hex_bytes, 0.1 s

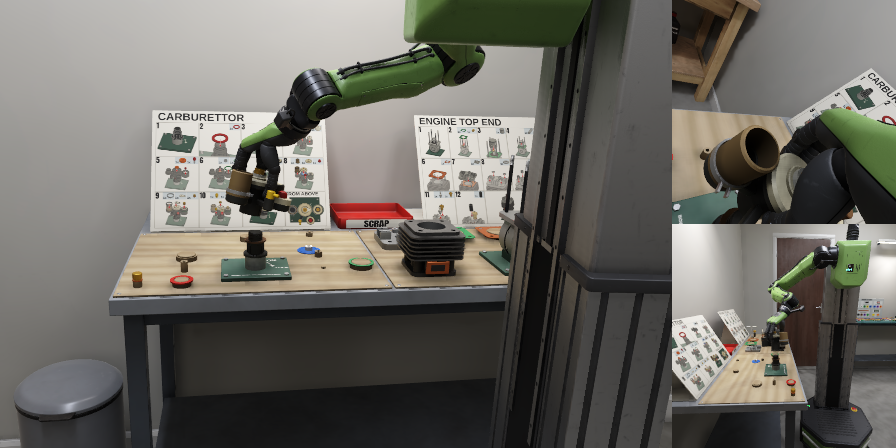R -140 253 1115, -8 99 8, -81 -11 58, 38, tips 15 21 124, 24 74 125, 6 73 125, -10 42 56. Base. Camera 414, 1 27 96, 100 -4 0

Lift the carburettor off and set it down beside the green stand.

7AD88582383175E8FEC1C800800800800800800800800800800800800800800800
